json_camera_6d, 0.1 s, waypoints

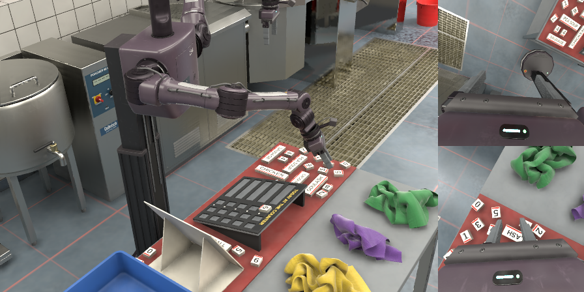R 399 57 1838, 53 76 38, -12 51 -85, 38. L 214 -454 2103, 6 85 53, -35 51 -79, 110. Base. Camera 1145, -6 -85 -53
{"right": {"position": [0.399, 0.057, 1.838], "rotation": [0.840, -0.407, -0.359, -0.117, 0.509, -0.853], "gripper": 0.038}, "left": {"position": [0.214, -0.454, 2.103], "rotation": [0.937, 0.139, -0.321, -0.346, 0.513, -0.785], "gripper": 0.110}, "base": [0.000, 0.000, 0.000]}

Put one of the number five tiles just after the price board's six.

{"right": {"position": [0.421, 0.060, 1.856], "rotation": [0.843, -0.403, -0.356, -0.121, 0.503, -0.856], "gripper": 0.038}, "left": {"position": [0.214, -0.454, 2.103], "rotation": [0.937, 0.139, -0.322, -0.346, 0.513, -0.785], "gripper": 0.110}, "base": [0.000, 0.000, 0.000]}
